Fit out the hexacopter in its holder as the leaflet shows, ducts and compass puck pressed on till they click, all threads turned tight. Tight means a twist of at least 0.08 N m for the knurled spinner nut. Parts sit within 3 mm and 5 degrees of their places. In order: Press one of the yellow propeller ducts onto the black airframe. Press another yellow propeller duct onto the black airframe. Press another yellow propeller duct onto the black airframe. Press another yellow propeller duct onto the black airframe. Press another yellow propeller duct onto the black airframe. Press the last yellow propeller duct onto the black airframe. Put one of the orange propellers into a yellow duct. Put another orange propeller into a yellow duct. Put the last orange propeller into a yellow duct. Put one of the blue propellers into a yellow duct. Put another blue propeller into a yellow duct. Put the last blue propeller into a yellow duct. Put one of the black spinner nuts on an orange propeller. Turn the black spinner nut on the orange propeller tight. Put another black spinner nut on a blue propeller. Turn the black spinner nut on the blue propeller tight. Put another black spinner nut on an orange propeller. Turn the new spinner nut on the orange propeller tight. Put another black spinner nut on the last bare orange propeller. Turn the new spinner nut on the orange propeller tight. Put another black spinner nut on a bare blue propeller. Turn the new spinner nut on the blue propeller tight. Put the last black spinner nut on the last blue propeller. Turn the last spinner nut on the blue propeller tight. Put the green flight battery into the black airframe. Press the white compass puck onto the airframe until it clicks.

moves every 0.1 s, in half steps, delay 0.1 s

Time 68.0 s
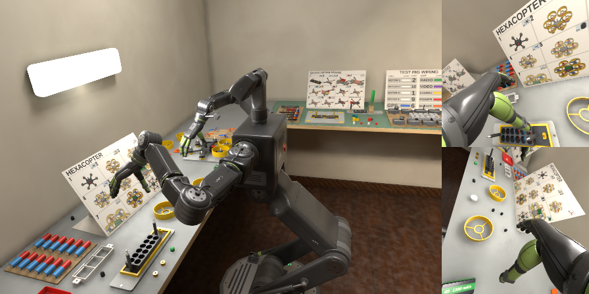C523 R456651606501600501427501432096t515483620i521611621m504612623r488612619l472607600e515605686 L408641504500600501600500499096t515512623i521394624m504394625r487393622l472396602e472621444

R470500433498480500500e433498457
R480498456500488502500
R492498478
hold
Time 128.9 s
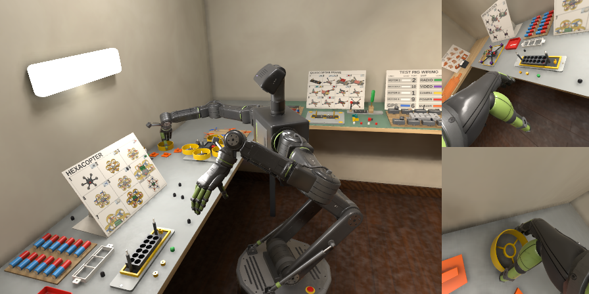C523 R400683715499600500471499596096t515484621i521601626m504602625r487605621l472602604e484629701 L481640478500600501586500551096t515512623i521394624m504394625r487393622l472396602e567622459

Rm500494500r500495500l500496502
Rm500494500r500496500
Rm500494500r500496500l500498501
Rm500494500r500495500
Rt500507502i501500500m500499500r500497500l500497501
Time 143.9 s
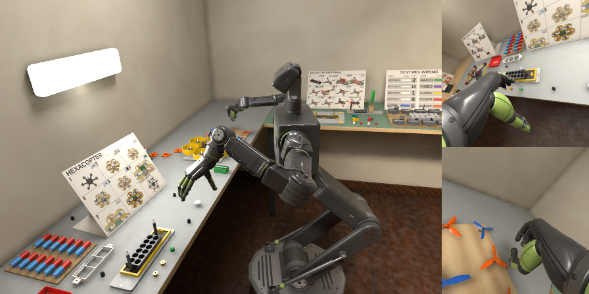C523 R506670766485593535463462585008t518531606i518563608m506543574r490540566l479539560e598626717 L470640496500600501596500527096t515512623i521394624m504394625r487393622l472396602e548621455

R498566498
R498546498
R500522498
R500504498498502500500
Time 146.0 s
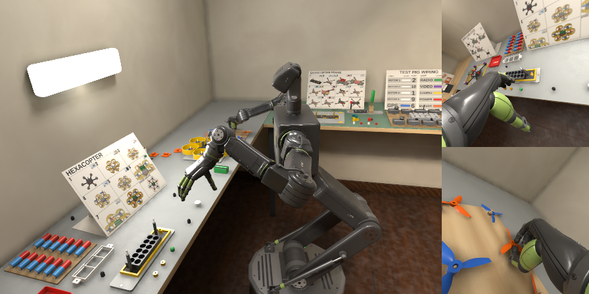C523 R506685766487592536467462586000t518536606i519557608m506543574r490540566l479539560e593626719 L470640496500600501596500527096t515512623i521394624m504394625r487393622l472396602e548621455

Rt500502500i500500499
Rt500500499i500498498
Rt500501498i500496497m500500497r500500497l500500497
R500494500t500500499i500497499
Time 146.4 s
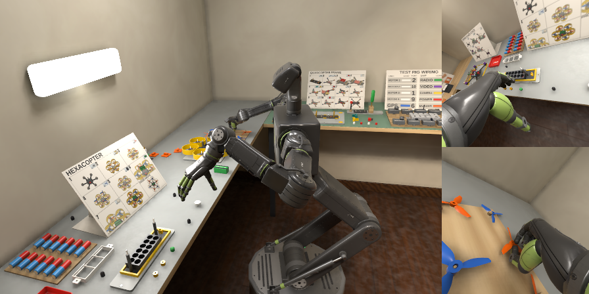C523 R506685766487592536467462586000t518536606i519555607m506543574r490540566l479539559e593626719 L470640496500600501596500527096t515512623i521394624m504394625r487393622l472396602e548621455

R500486500m500500497r500500497
R498482498t500501500m500500497r500501498l500500498
R498480498t500502500i500498500r500501498
R500486500
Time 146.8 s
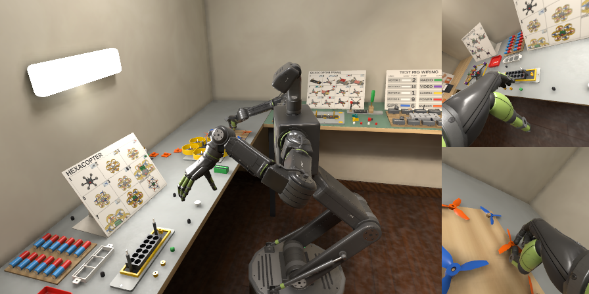C523 R506682766487592536467462586000t517536606i519554607m506543570r490541562l478540556e594626719 L470640496500600501596500527096t515512623i521394624m504394625r487393622l472396602e548621455

R500494500
hold
hold
R498478500
R498452500
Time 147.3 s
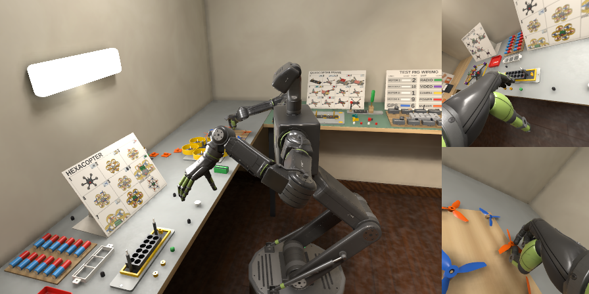C523 R506681766487593536467462586000t517536606i519553608m506543569r490541561l478540555e594626718 L470640496500600501596500527096t515512623i521394624m504394625r487393622l472396602e548621455

R499430496500500498500
R496416491500498498500
R490410478500498498500t501503499i501497499m500501499r500500499l501501499
R483414462500498498500
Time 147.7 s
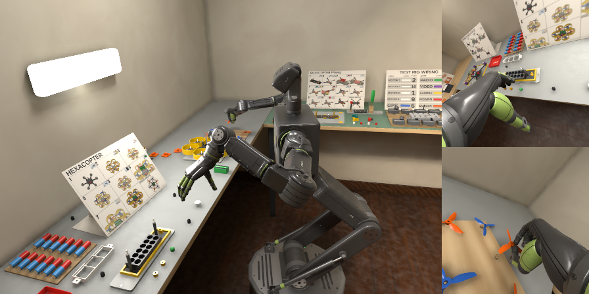C523 R505667765487593535466462586000t517536606i519553608m506543569r490541561l478540555e596626718 L470640496500600501596500527096t515512623i521394624m504394625r487393622l472396602e548621455

R472430442501498496500
R465450428501498496500t500504498i500497498m500500499r499501499
R460472419i500496498l500500499
R457488413498498498500m500500498r500501499
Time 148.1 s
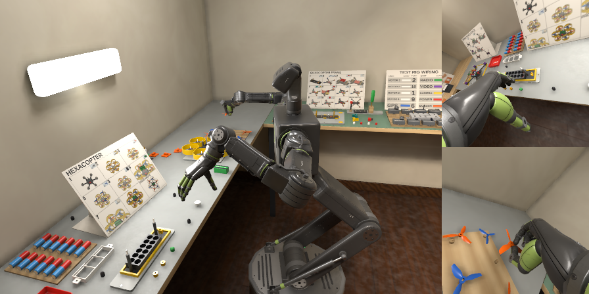C523 R500652753488593535464463586000t518536607i519553608m506544568r490541560l479540554e591625719 L470640495500600501596500527096t515512623i521394624m504394625r487393622l472396602e548621455

R457496413499498496500r500500499
R458500411501498496500
R459504413500498498500
R459512413498498498500
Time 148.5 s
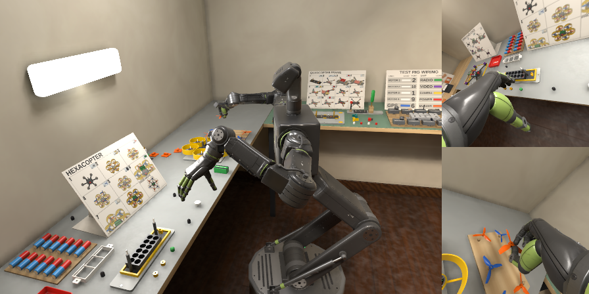C523 R490651731490593535462464585000t517536607i519553608m506544566r490542559l479540554e573624722 L470640495500600501596500527096t515512623i521394624m504394625r487393622l472396602e548621455

R462532420499498496500
R468550431e432500493 Le500502500
R477564451500498498500e450502493
R485568471500498498500
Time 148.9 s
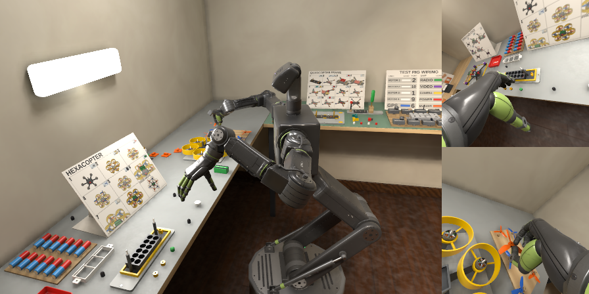C523 R482659715491593535460464585000t517536607i519553608m506544566r490542559l479540554e558624721 L470640495500600501596500527096t515512623i521394624m504394625r487393622l472396602e548621455

R494562487
R499544496
R502522500
R502506500
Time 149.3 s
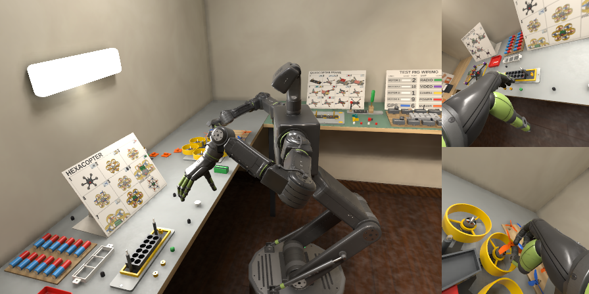C523 R481671712492593535460465584000t517536607i519553608m506544566r490542559l479540554e555626720 L470640495500600501596500527096t515512623i521394624m504394625r487393622l472396602e548621455

hold
hold
R500502502
R499508504
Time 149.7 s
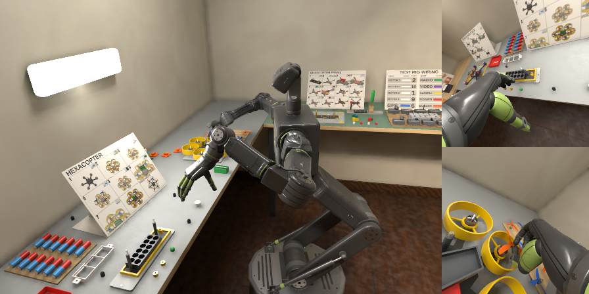C523 R481672712492593535460465584000t517536607i519553608m506544566r490542559l479540554e555626720 L470640495500600501596500527096t515512623i521394624m504394625r487393622l472396602e548621455

R501508504
R502504502
R500502500
R500502500
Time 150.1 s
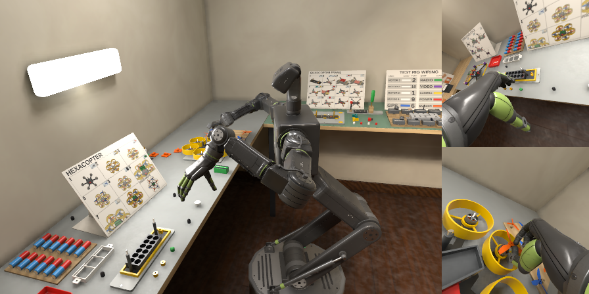C523 R481673713492593535459465584000t517536607i519553608m506544566r490542559l479540554e556627720 L470640495500600501596500527096t515512623i521394624m504394625r487393622l472396602e548621455

R500504500
R500504500
hold
hold
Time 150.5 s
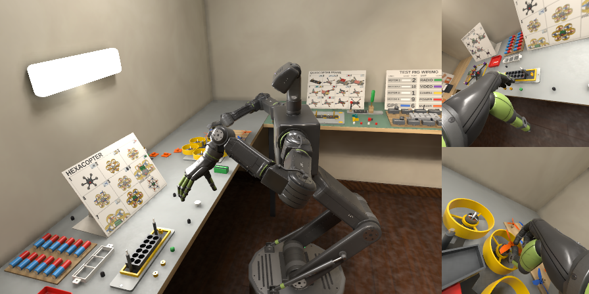C523 R481674712492593535460465584000t517536606i519553608m506544566r490542559l479540554e555627720 L470640495500600501596500527096t515512623i521394624m504394625r487393622l472396602e548621455

R500496500
R500488500
hold
R502494500
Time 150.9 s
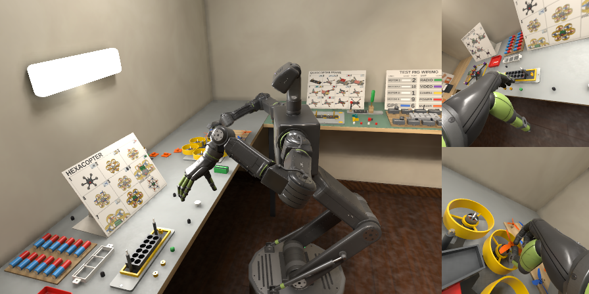C523 R481673712492593535459465584000t517536606i519553608m506544566r490542559l479540554e556627720 L470640495500600501596500527096t515512623i521394624m504394625r487393622l472396602e548621455

hold
hold
R500500502506500503500
R502502502509500504500
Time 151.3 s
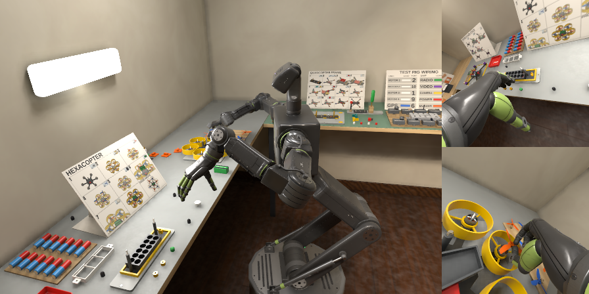C523 R481673713491593535460464584000t517536606i519553608m506544566r490542559l479540554e556627720 L470640495500600501596500527096t515512623i521394624m504394625r487393622l472396602e548621455

R502504500507500503500
Rt502504498
R500504500
R500504500
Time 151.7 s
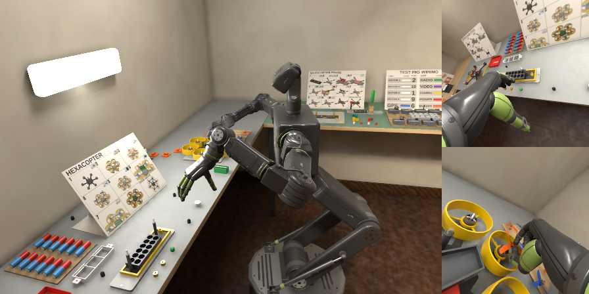C523 R481673713489591540460460582000t517536606i519553608m506544566r490542559l479540554e555627720 L470640495500600501596500527096t515512623i521394624m504394625r487393622l472396602e548621455

R500504500
R502506500
hold
hold
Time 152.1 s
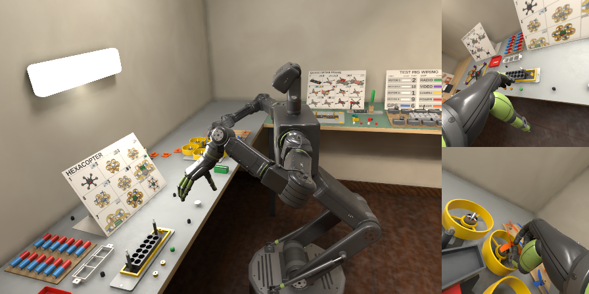C523 R481674713489591540461459582000t518536606i519553608m506544566r490542559l479540554e555628720 L470640495500600501596500527096t515512623i521394624m504394625r487393622l472396602e548621455

hold
R500496500
R500490500
R500490502
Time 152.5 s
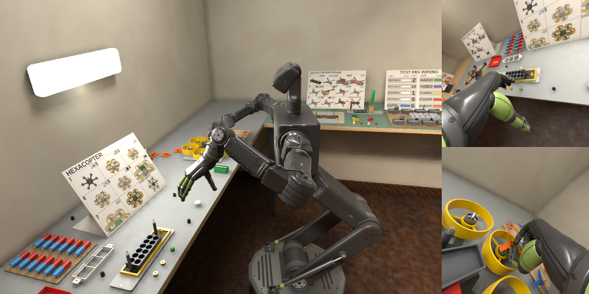C523 R481674713489591540460460582000t518536606i519553608m506544566r490542559l479540554e555628720 L470640495500600501596500527096t515512623i521394624m504394625r487393622l472396602e548621455

hold
hold
hold
R502500500
R502502500
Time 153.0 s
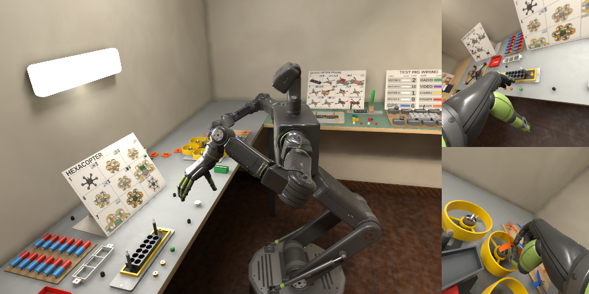C523 R481673713490591540460460582000t518536606i519553608m506544566r490542559l479540554e555627720 L470640495500600501596500527096t515512623i521394624m504394625r487393622l472396602e548621455

R502504498
hold
R500504500
R500504500
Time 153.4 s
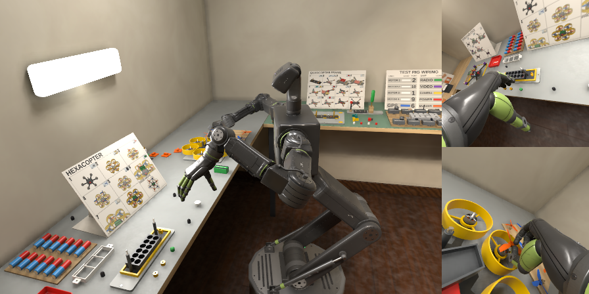C523 R481674713489591540460460582000t518536606i519553608m506544566r490542559l479540554e555628720 L470640495500600501596500527096t515512623i521394624m504394625r487393622l472396602e548621455

R500504500
R500506500
hold
hold
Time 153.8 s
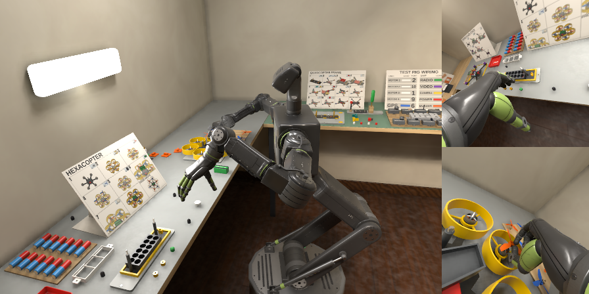C523 R481674713489591540461459582000t518536606i519553608m506544566r490542559l479540554e555628720 L470640495500600501596500527096t515512623i521394624m504394625r487393622l472396602e548621455

R500498500
R500492500
R500492502
hold
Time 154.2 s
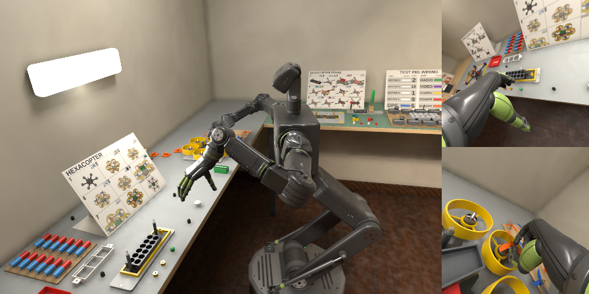C523 R481673713490591540460460582000t518536606i519553608m506544566r490542559l479540554e555628720 L470640495500600501596500527096t515512623i521394624m504394625r487393622l472396602e548621455

hold
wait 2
R500502498
R502504498
R502504498
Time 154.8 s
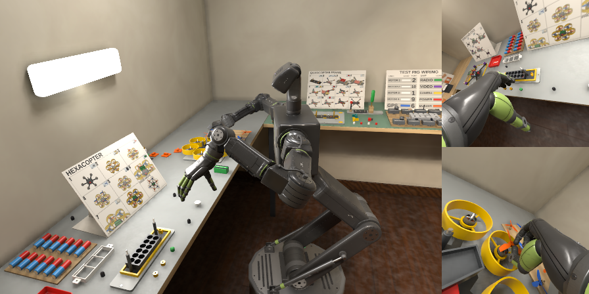C523 R481673713490591540460460582000t518536606i519553608m506544566r490542559l479540554e555628720 L470640495500600501596500527096t515512623i521394624m504394625r487393622l472396602e548621455

R500504500
R500504500
hold
Rt501503499i501496497
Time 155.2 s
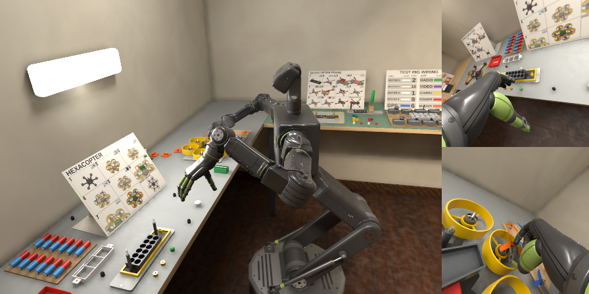C523 R481674713489591540461459582000t518536606i519553608m506544566r490542559l479540554e555628720 L470640495500600501596500527096t515512623i521394624m504394625r487393622l472396602e548621455

R500504500
hold
R500502500
R500496500
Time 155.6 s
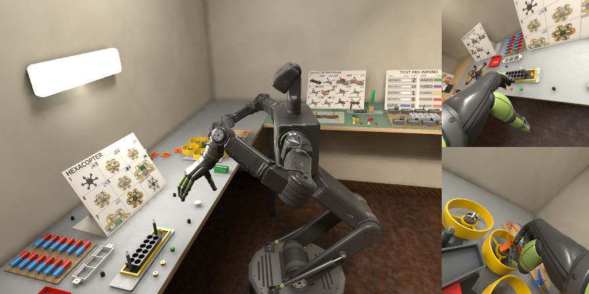C523 R481674713489591540461459582000t518536606i519553608m506544566r490542559l479540554e555628720 L470640495500600501596500527096t515512623i521394624m504394625r487393622l472396602e548621455

R500490500
R500490502
hold
hold
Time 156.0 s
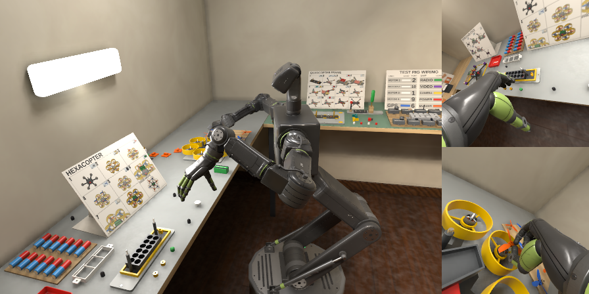C523 R481673713490591540460460582000t518536606i519553608m506544566r490542559l479540554e555628720 L470640495500600501596500527096t515512623i521394624m504394625r487393622l472396602e548621455

hold
R500502500495500495500
R500504502492500490500
R500504502
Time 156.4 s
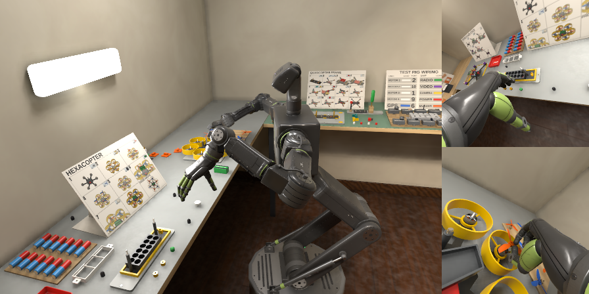C523 R481673713492592537459463583000t518536606i519553608m506544566r490542559l479540554e555627720 L470640495500600501596500527096t515512623i521394624m504394625r487393622l472396602e548621455

R502504500
R502506500
R502506500
hold
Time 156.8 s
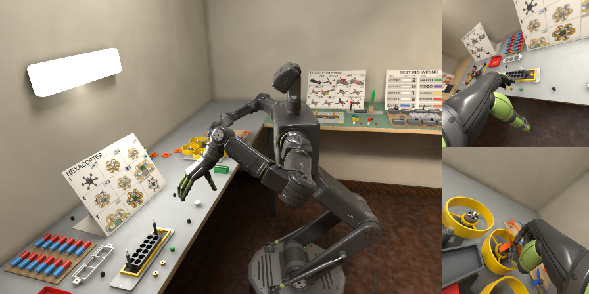C523 R481674713493593536459464584000t518536606i519553608m506544566r490542559l479540554e555627720 L470640495500600501596500527096t515512623i521394624m504394625r487393622l472396602e548621455

hold
R500498500
R500490500
hold
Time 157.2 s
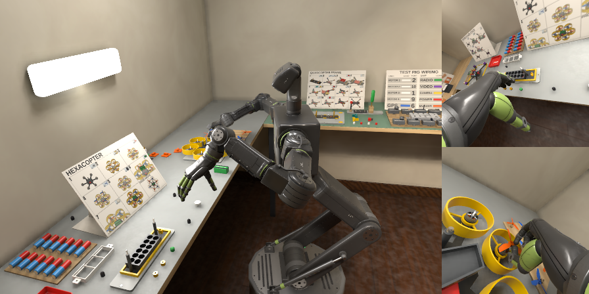C523 R481673713494593536459465584000t518536606i519553608m506544566r490542559l479540554e555627720 L470640495500600501596500527096t515512623i521394624m504394625r487393622l472396602e548621455

hold
hold
R502500500
R502502500
R502504498
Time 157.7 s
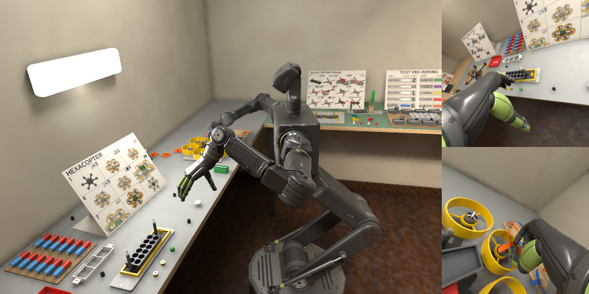C523 R481673713494593536459465584000t518536606i519553608m506544566r490542559l479540554e555627720 L470640495500600501596500527096t515512623i521394624m504394625r487393622l472396602e548621455

R500504498
R500504500
R500506500
hold
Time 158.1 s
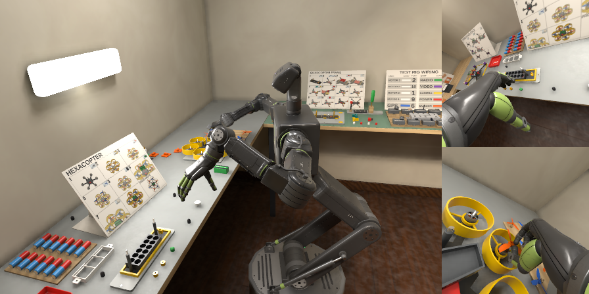C523 R481674713493593536459464584000t518536606i519553608m506544566r490542559l479540554e555628720 L470640495500600501596500527096t515512623i521394624m504394625r487393622l472396602e548621455

hold
R500496502
R500490500
hold
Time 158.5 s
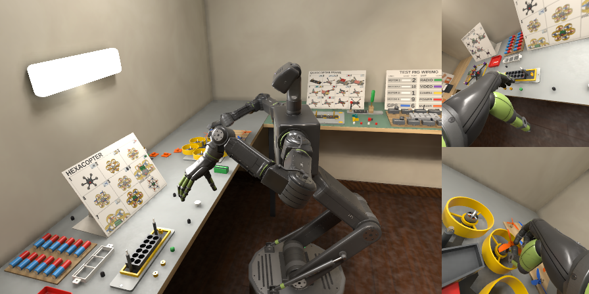C523 R481673713494593536459465584000t518536606i519553608m506544566r490542559l479540554e555627720 L470640495500600501596500527096t515512623i521394624m504394625r487393622l472396602e548621455

R500496500
hold
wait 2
R500502500
R500504500
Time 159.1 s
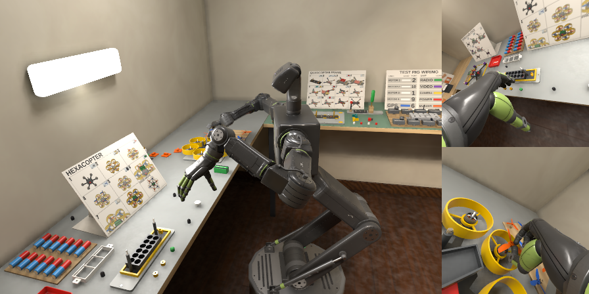C523 R481673713493593536459464584000t518536606i519553608m506544566r490542559l479540554e555627720 L470640495500600501596500527096t515512623i521394624m504394625r487393622l472396602e548621455

R502504500
R502504500
R502504500
hold
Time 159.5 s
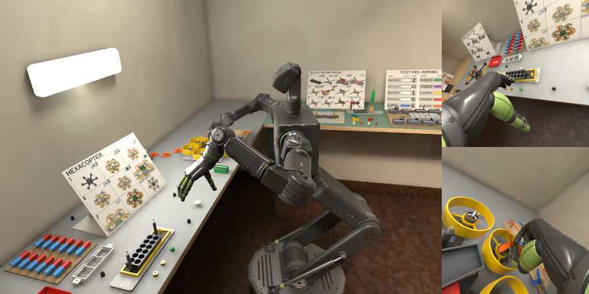C523 R481674713493593536459464584000t518536606i519553608m506544566r490542559l479540554e555628720 L470640495500600501596500527096t515512623i521394624m504394625r487393622l472396602e548621455

hold
R500496500
R500490500
R500490500
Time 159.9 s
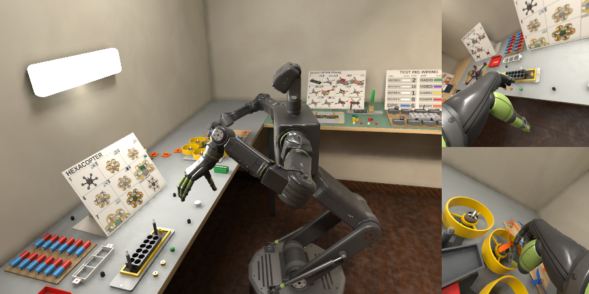C523 R481673713494593536459465584000t518536606i519553608m506544566r490542559l479540554e555627720 L470640495500600501596500527096t515512623i521394624m504394625r487393622l472396602e548621455

hold
hold
hold
R502502500t500503499
R502504500
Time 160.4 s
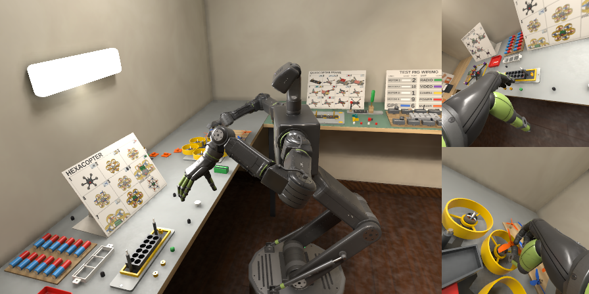C523 R481673713494593536459464584000t518536606i519553608m506544566r490542559l479540554e555627720 L470640495500600501596500527096t515512623i521394624m504394625r487393622l472396602e548621455

R500504500
R500504500
R500504498
R500504498
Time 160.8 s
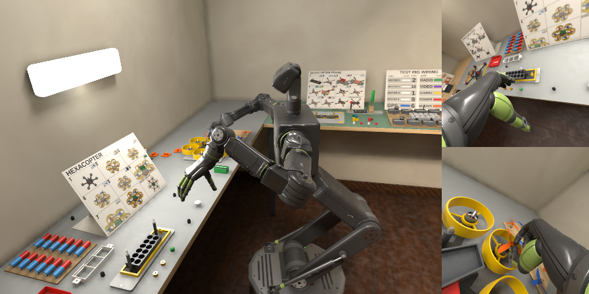C523 R481674713493593536459464584000t518536606i519553608m506544566r490542559l479540554e555628720 L470640495500600501596500527096t515512623i521394624m504394625r487393622l472396602e548621455

R502504500
R502502502
hold
hold
hold
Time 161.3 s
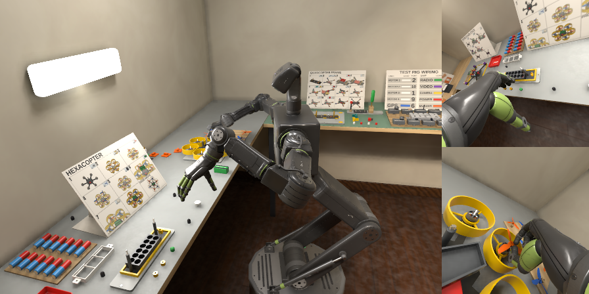C523 R481675712494593536459464584000t518536607i519553608m506544566r490542559l479540554e555628720 L470640495500600501596500527096t515512623i521394624m504394625r487393622l472396602e548621455

hold
R502498502
hold
hold
R502500502
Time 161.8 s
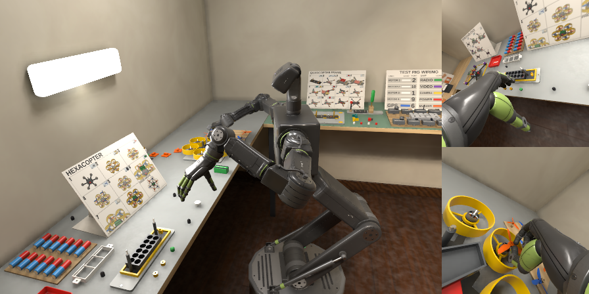C523 R481675713494593536459465584000t518536607i519553608m506544566r490542559l479540554e555628720 L470640495500600501596500527096t515512623i521394624m504394625r487393622l472396602e548621455

R502504502
R502506502
R502506502496500499500t500503499i501497498
R502504502484500497500t500501500i500499500
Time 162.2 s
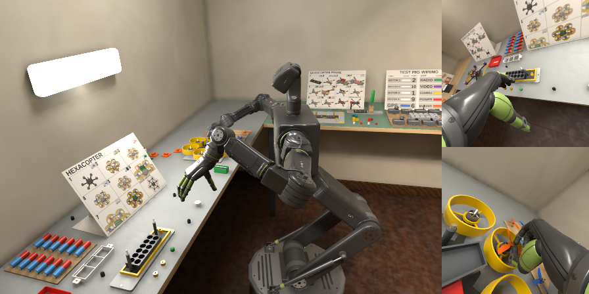C523 R481676713494593536459465584000t518536607i519553608m506544566r490542559l479540554e555628720 L470640495500600501596500527096t515512623i521394624m504394625r487393622l472396602e548621455

R502504502473498493500t500499500i500501500
R502504502467498492500t500496500i499503500
R502504502465498491500t500494500i499506500
R500504502465498493500t499493501i498510500m500500502r500500502l500500502
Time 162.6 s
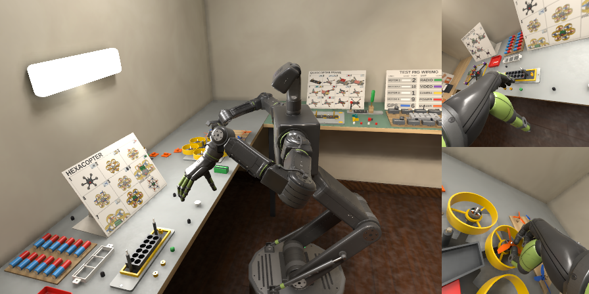C523 R481677712498599516457485589001t518533607i519555608m506544566r490542559l479540554e559627721 L470640495500600501596500527096t515512623i521394624m504394625r487393622l472396602e548621455

R498502502467498494500t499498500i499507500l500500503
R498500500480498496500t500501500m500500502l500500503
R500498500494500499500t500502499m500500506r500500502
Rl500500502
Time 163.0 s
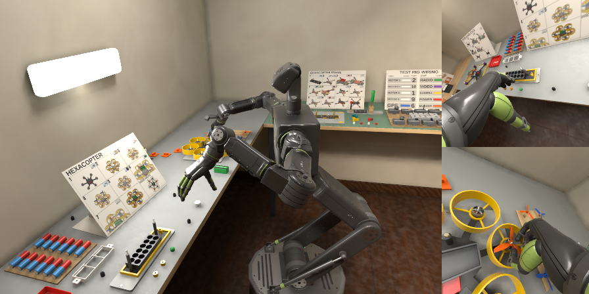C523 R481678712502600497455504589008t518531607i518563608m506544568r490542561l478540556e562626721 L470640496500600501596500527096t515512623i521394624m504394625r487393622l472396602e548621455

Rm500500502r500500502
Ri500499500m500500502r500500502
Rr500500502
Rl501499501
Rr500499501
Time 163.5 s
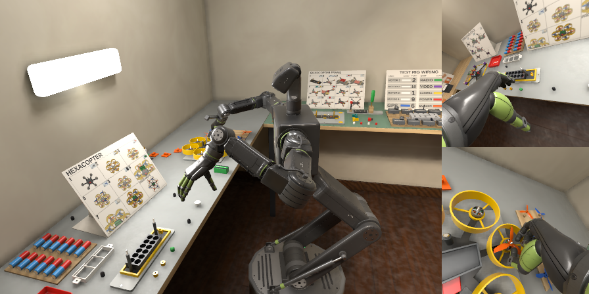C523 R481678712502600497456504590007t518531606i518563608m506544574r490541565l478540558e562626721 L470640495500600501596500527096t515512623i521394624m504394625r487393622l472396602e548621455

Rr500499501
Rr500499501
Rl500500501
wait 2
R500498498t500499500i500501500
R500496498t500498500i500503500
R500494500i500502500
R502492500
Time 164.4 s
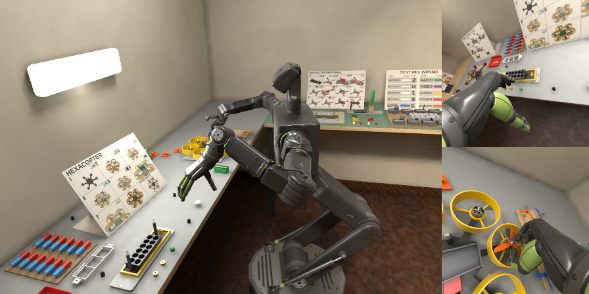C523 R481678712502600497456504590008t518530606i518564608m506544574r490540566l478539560e562626721 L470640495500600501596500527096t515512623i521394624m504394625r487393622l472396602e548621455

R504490501
R502490500
R500490500
R500488500
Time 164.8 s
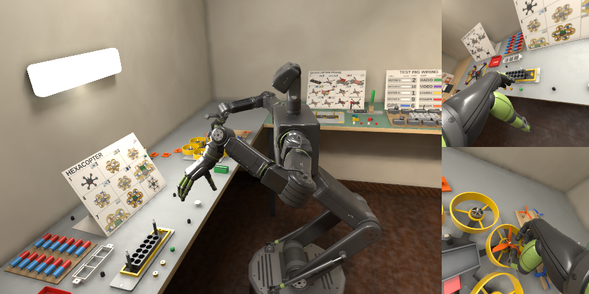C523 R482676712502600497456504590010t518529606i518565608m506544574r490540566l478539560e563626721 L470640495500600501596500527096t515512623i521394624m504394625r487393622l472396602e548621455

hold
hold
hold
R502480502500496500500t500501500i500498499l500500499
